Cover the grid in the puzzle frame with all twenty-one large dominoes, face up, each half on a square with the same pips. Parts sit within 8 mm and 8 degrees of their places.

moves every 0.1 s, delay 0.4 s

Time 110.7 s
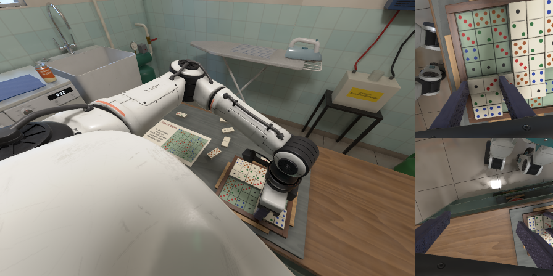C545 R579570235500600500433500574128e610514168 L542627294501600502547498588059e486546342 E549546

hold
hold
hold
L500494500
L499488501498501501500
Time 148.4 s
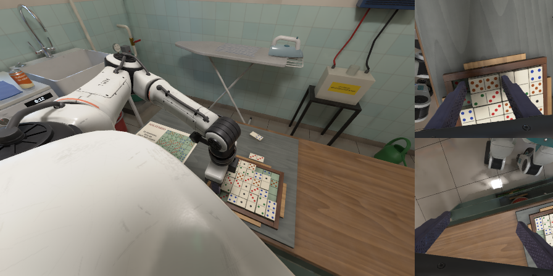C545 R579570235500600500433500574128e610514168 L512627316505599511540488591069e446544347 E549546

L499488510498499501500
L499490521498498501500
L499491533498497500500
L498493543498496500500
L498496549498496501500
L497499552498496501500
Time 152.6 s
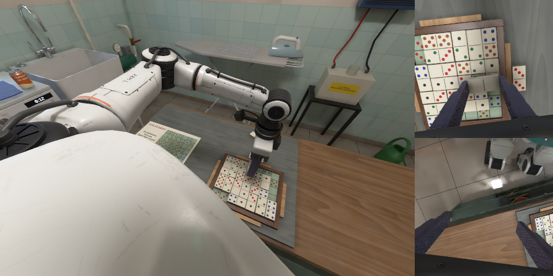C545 R579570235500600500433500574128e610514168 L543621324499600500536500593059e470540347 E549546

L508501490
hold
L500500500
hold
L500500500
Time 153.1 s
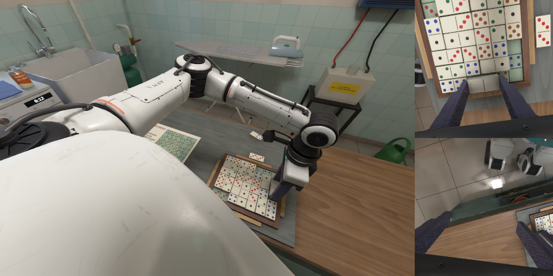C545 R579569235500600500433500574128e610514168 L557622306499600500540500592059e491542340 E549546

L501505501
L501509501
L498509500
L496506499
L497504499498500500500
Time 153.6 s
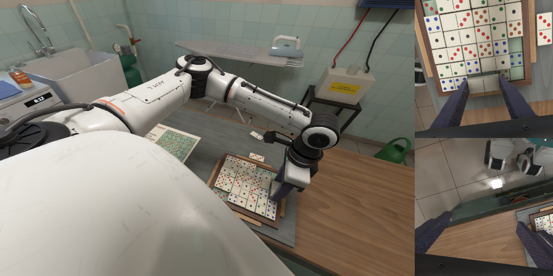C545 R579569235500600500433500574128e610514168 L557622306500600500540500592059e491542340 E549546

L499503500495500502500
L500502500493500503500
L500502500493500503510
L500501501496500502500
hold
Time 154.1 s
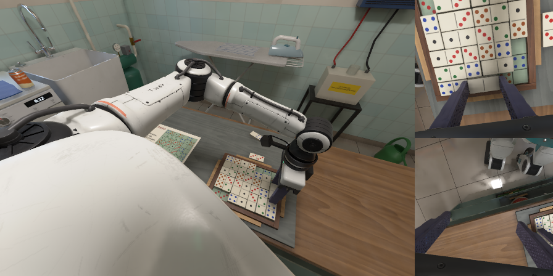C545 R579569235500600500433500574128e610514168 L556626306499600498540502592059e491545340 E549546

L500500499
hold
hold
hold
L500494501501500500500
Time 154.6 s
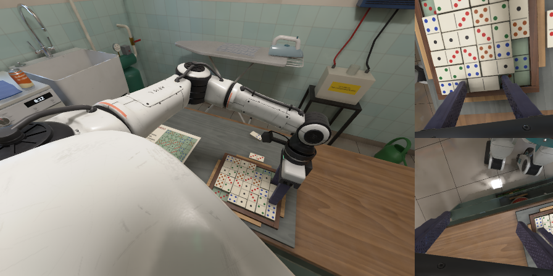C545 R579569235500600500433500574128e610514168 L556626306495599489540511591069e490547340 E549546

L500488503502499499500e500489501
L501488511502495499500
L501491523502489500500
L501493537502482501500
L502493547502478501500
L501494553503475501500
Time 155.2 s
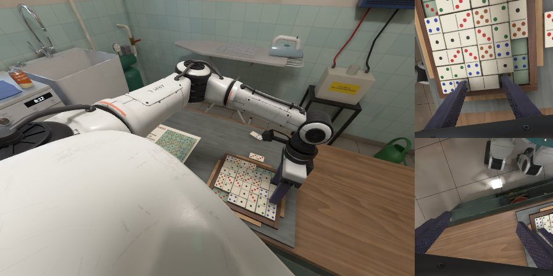C545 R579570235500600500433500574128e610514168 L556624306496600491539510591069e490545340 E549546

L501497556503473501500
L502500557503472500500
L502502557503472500500e501499500
L502503557503473500500e504499498
L502504556503473500500e507501496
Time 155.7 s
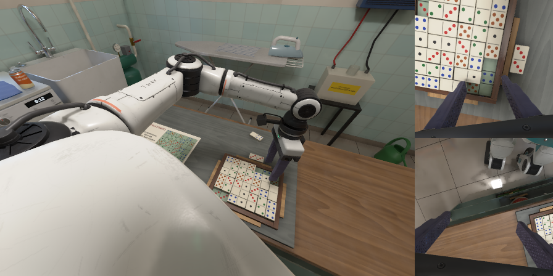C545 R579570235500600500433500574128e610514168 L557621327497600494505506600069e485543343 E549546

L502505552503475500500
L502505548503477499500
L501504536503483499500
L501503523502489500500
L502501511501495500500
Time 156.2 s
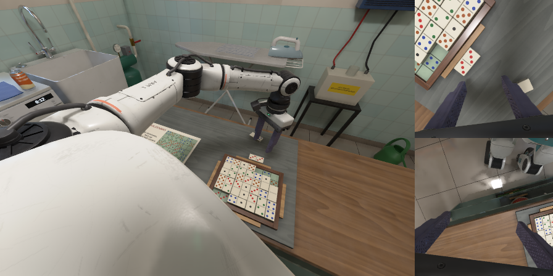C545 R579571235500600500433500574128e610514168 L557622359499600497454502589069e486544342 E549546

L501500503
hold
L500500500501500500500
hold
hold
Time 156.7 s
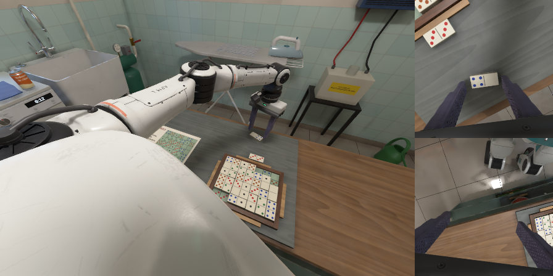C545 R579570235500600500433500574128e610514168 L557623376500600499430500572069e494545338 E549546

L500509501
L500517501
L501517500
L500512500500500499486
L500506500
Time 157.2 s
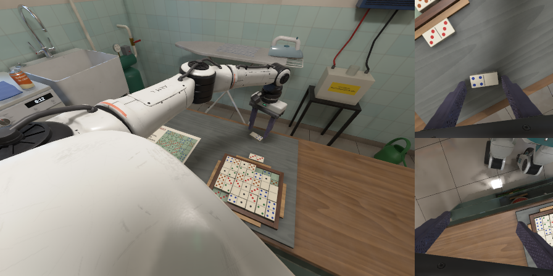C545 R579570235500600500433500574128e610514168 L558623376500600500431500572069e493545339 E549546

hold
hold
hold
hold
L500498500
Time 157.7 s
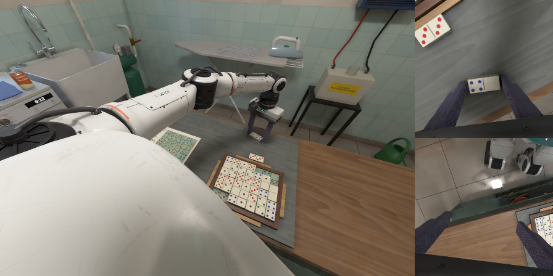C545 R579570235500600500433500574128e610514168 L558630376500600500430500572068e494549337 E549546

L500488500
L500478498
L499479488500497500500
L498486475500494500500e482488511
L496491461500491501500e478489510
L496494449499488501500e480492508
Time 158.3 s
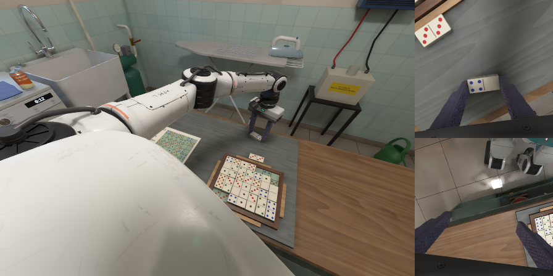C545 R579570235500600500433500574128e610514168 L558628376500600500431500572059e494548338 E549546

L496497442499487500500e486496506
L495501440498486500500e491499504
L496504442498487500500e495498502
L496505447499488500500e500500500
L497503460499491500500
